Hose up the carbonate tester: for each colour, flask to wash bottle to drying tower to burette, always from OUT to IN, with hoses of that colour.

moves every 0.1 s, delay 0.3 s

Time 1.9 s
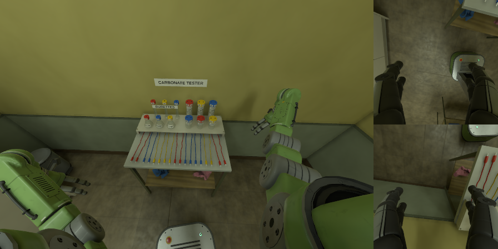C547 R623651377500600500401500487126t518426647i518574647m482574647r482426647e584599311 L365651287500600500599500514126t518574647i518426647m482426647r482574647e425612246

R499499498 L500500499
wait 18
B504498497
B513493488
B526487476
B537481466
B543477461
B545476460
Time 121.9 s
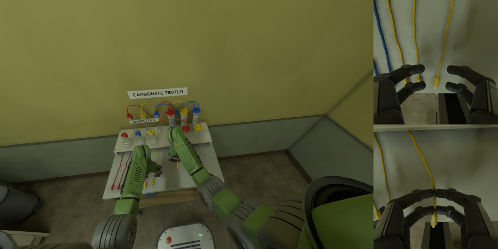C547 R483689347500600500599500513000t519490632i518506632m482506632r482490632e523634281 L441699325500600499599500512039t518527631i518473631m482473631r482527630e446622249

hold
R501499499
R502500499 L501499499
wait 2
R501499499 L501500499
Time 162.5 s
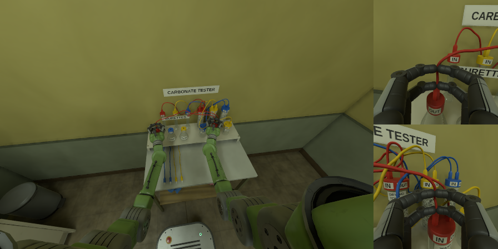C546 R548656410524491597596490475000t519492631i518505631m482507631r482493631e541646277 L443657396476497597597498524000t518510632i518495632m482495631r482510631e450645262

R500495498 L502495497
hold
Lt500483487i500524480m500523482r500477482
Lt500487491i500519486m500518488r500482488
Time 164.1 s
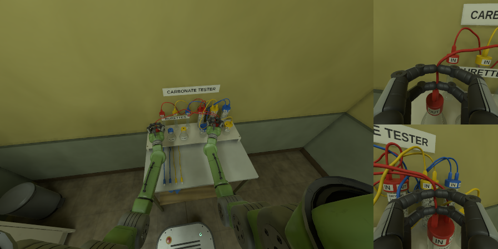C547 R548655405525493597596489474000t519492631i518505631m482507631r482492631e542647268 L444655391476500597597499524000t518510632i518495632m482495631r482509632e450645253

R495499481496501502500t500480503i500524501m500521500r500479500 L503498481496500499500t500519503i500475501m500477500r500520500
R492501474491501505500t500489502i500513502m500513501r500487501 L502501474490500498500t500513502i500486501m500487501r500512501
R486502472486500507500t500497500i500504500m500504500r500496500 L500503471484500496500t500504500i500495500m500496500r500504500
R480504472481498509500t500502499e500502487 L497506472479501495500t500499499e497486480
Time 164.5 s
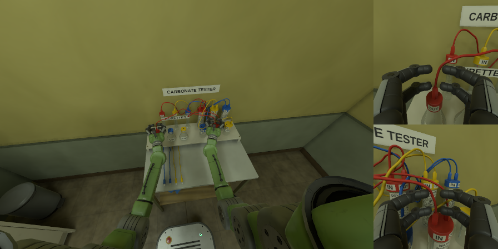C547 R547654401526495596596490474032t519475632i518523630m482523630r482477630e542648264 L445654387476502597597499524031t518525632i518478630m482477630r482523630e449645249

R476506474477496510500i500499500e500501486 L495509474475501495500
R472509475474494509500 L494511475473502494500t500498499
R469513474472493509500 L493517474471502494500
R466517472471493508500 L493525471470501494500
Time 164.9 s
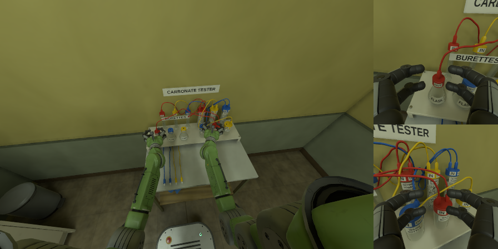C547 R540656391523522595597496477039t519473631i518527630m482527630r482473630e542649256 L444657376478530593597500523040t518528631i518472630m482473630r482527630e448640242

R465524469471493506500 L494532468470499494500
R462531466471493504500 L494537465469498493500
R460536463471493503500 L493539464469498493500
R460537462471493502500 L494537462470500493500
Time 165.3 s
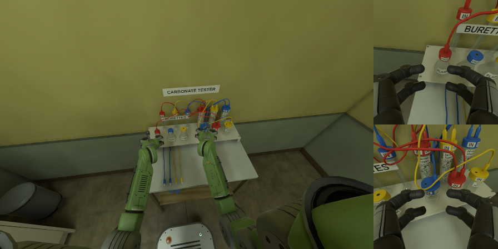C547 R526664379510558581599499488038t519473631i518527630m482527630r482473630e541648257 L441668364483566573597500522039t518527631i518472630m482473630r482527630e447634241

R461537460471493501500 L494533458470502494500
R462535456472493500500 L493528454470504494500
R462531453473493500500 L494524454471505495500
R463528451473493499500 L495520459474505496500
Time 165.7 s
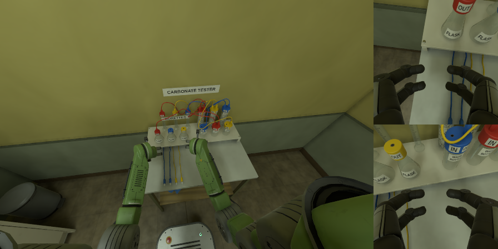C547 R509680362501585552600500499038t519473631i518527630m482527630r482473630e537646261 L439684347492591540598500522039t518527631i518472630m482473630r482527630e447630245

R465527452475493498500 L495516468479504498500
R469524457478494498500 L496510481487503499500
R477519466482496498500 L498505490494501500500
R487511480489498499500 L499501496498500500500
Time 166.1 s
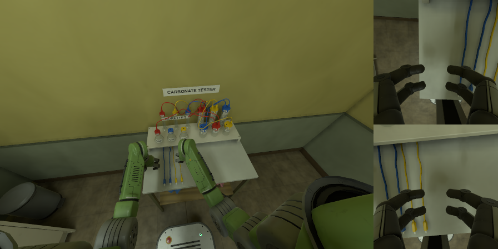C547 R493692342499598518600500510038t519473631i518527630m482527630r482473630e533644265 L438692330500600506599499515039t518527631i518472630m482473630r482527630e445627250

R495505491
R500502497498500500500
hold
hold
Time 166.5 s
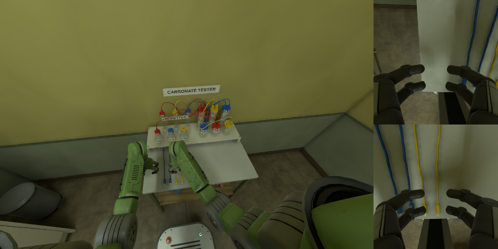C547 R486697331500600501599500514038t519473631i518527630m482527630r482473630e529643267 L438694327501600500599499514039t518527631i518472630m482473630r482527630e445627250

hold
hold
hold
R501500500
hold
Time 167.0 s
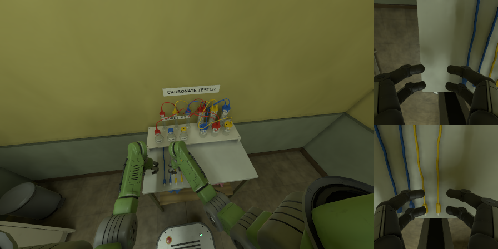C547 R486698332500600500599500514038t519473631i518527630m482527630r482473630e529643268 L437694327500600500599500514039t518527631i518472630m482473630r482527630e445627250

R501500500
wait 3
B499497501
B498494502
B498493502
hold
hold
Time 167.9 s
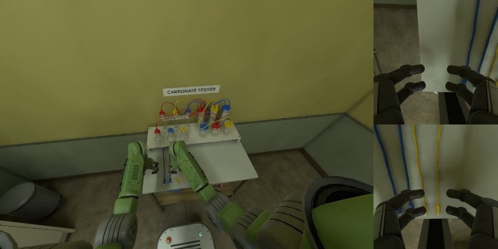C547 R487698332500600500599500514038t519473631i518527630m482527630r482473630e530643268 L438694327500600500599500514039t518527631i518472630m482473630r482527630e446627250

R499500500
hold
hold
hold
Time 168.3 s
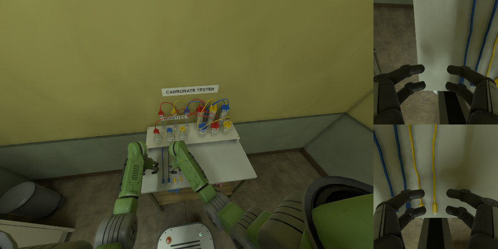C547 R486698332500600500599500514038t519473631i518527630m482527630r482473630e528643268 L437694327500600500599500514039t518527631i518472630m482473630r482527630e444627251

hold
hold
hold
hold
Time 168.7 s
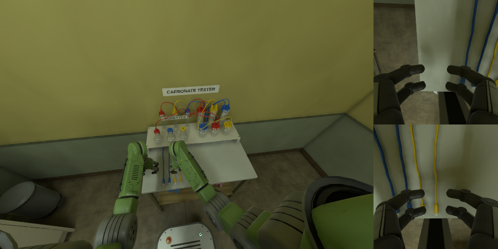C547 R486698332500600500599500514038t519473631i518527630m482527630r482473630e529643268 L437694327500600500599500514039t518527631i518472630m482473630r482527630e445627250

hold
hold
R501502499t500501499i500499500m500499500r500501500
R501506498t500504499i500495500m500495500r500505500
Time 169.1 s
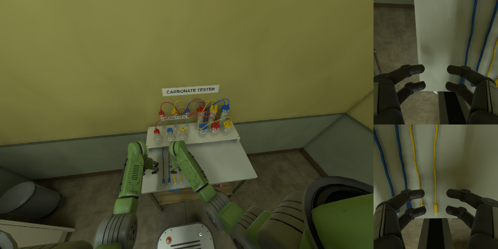C547 R486698332500600500599500514038t519473631i518527630m482527630r482473630e529643268 L437694327500600500599500514039t518527631i518472630m482473630r482527630e445627250

R500512497t500504500
R500517496t500504500i500495500m500495500r500505500
R500519496i500495500m500495500r500505500
R500517497t500502500i500495500m500495500r500505500
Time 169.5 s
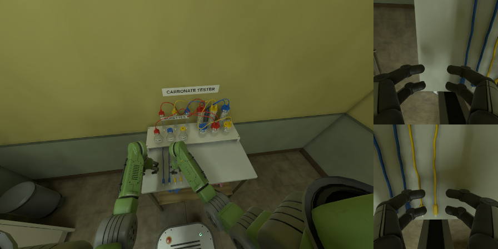C547 R486701331500600500599500514032t519476630i518524630m482524630r482476630e529644267 L437694327500600500599500514039t518527631i518472630m482473630r482527630e445627250

R500513498t500502500i500495500m500495500r500505500
R501509498t500503500i500495500m500495500r500505500
R501505499t500504500i500495500m500495500r500505500
R501502499500501500500t500504500i500495500m500495500r500505500
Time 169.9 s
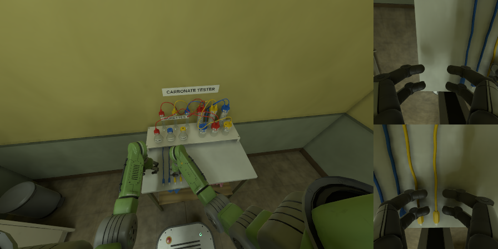C547 R486708331500600500599500514024t519479631i518518630m482518630r482482630e530644267 L437694327500600500599500514039t518527631i518472630m482473630r482527630e445627250

Rt500504500i500495500m500495500r500505500
Rt500504500i500495500m500495500r500505500
Rt500505500i500495500m500495500r500505500
Rt500505500i500495500m500495500r500505500
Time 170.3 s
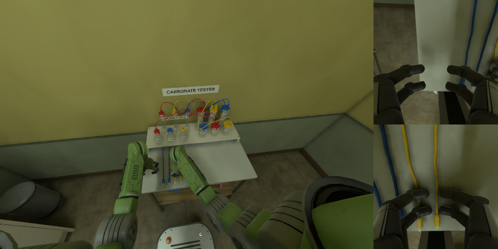C547 R486709331500600500599500513014t519483631i518513630m482513630r482486630e530644267 L437694328500600500599500514039t518527631i518472630m482473630r482527630e445627251

R502500499t500505500i500495500m500495500r500505500
R502497499t500505500i500495500m500495500r500505500
R503488500t500505500i500495500m500494500r500506500
R506479502t500505500i500495500m500494499r500501499 L504500499
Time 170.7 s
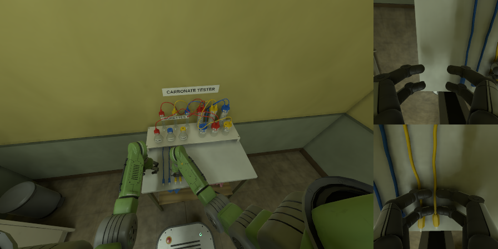C547 R486709331500600500599500513003t519488631i518507631m482508631r482489631e530644267 L437694327500600500599500514039t518527631i518472630m482473630r482527630e445627251

R518474510t500506499i500494499m500498498 L516501500
R531473518t500502498i500496498m500495497r500505497 L531502500
R545475526t500505496i500493495m500492495r500510495 L549504502
R553477532t500507495i500490493m500489494r500513494 L562506503
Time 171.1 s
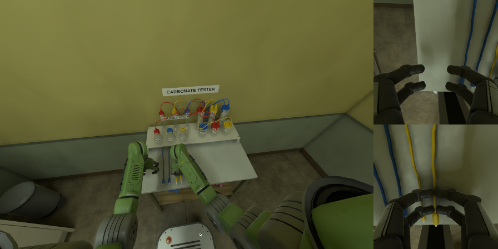C547 R489702332500600500599500513000t519491633i518506633m482506633r482489633e531644267 L440694327500600500599500514039t518527631i518472630m482473630r482527630e446627250

R555480533t500508495i500489493m500488493r500513493 L567507503
R549482531i500489493 L564506502
R535487521 L549504501
R520492511 L532502500
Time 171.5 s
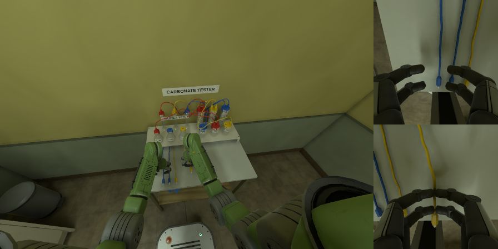C547 R509692345499600500599501513000t519491632i518506632m482506632r482490632e535641273 L463697329499600500599501514039t518527631i518472630m482473630r482527630e450628253

R508495504 L516501499500501499500
R502497501 L506500499
hold
R500500499
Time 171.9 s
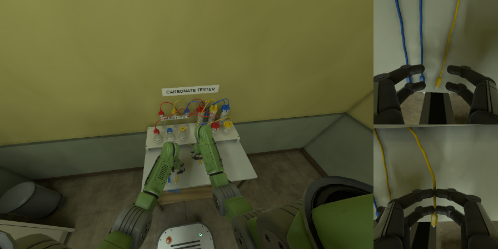C547 R519688351500600500599500513000t519491632i518506632m482506632r482490632e537639277 L478698329499600500599501513039t518527631i518472630m482473630r482527630e454629256

hold
hold
hold
hold
hold
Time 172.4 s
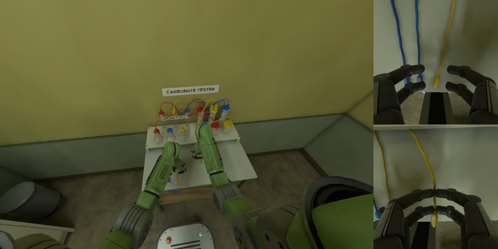C547 R519688351500600500599500513000t519491632i518506632m482506632r482490632e537639277 L478698329500600500599500513039t518527631i518472630m482473630r482527630e455629256

R499499498
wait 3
L502503499500502500500t500495500i500505500m500505500r500495500
L503506499500505500500
L505512499500510500500m500505500
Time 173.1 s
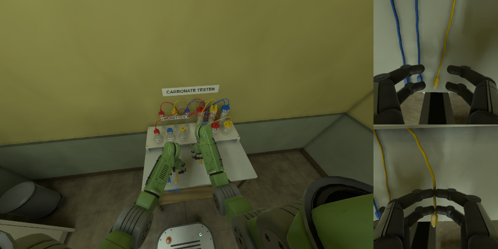C547 R519688351500600500599500513000t519491632i518506632m482506632r482490632e537639277 L478698329500600500599500513039t518527631i518472630m482473630r482527630e455629256

L506516499501513500500t500498500i500505500m500505500r500495500
L505518499501511500500t500498500i500505500m500505500r500495500
L503517499500507500500t500498500m500505500
L502513499500504500500t500497500i500505500m500505500r500495500
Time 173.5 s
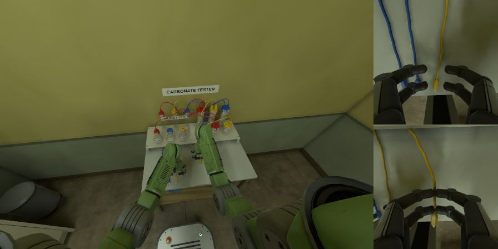C547 R519688351500600500599500513000t519491632i518506632m482506632r482490632e537639277 L480703329500600500600500501029t518522631i518478630m482478630r482522630e456630257

L501510499t500496500i500505500m500505500r500495500
L500504499t500496500i500505500m500505500
Lt500497500i500505500m500505500r500495500
Lt500497500i500505500m500505500r500496500
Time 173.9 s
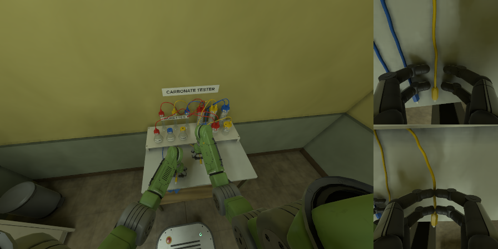C547 R519688351500600500599500513000t519491632i518506632m482506632r482490632e537639277 L481709329500600500600500493020t518519630i518483630m482484630r482516630e456631258

Lt500497500i500505500m500505500r500496500
L499501499t500496500i500504500m500505500r500496500
Lt500496501i500504501m500504501r500496501
L499499499t500496501i500504501m500504501r500496501
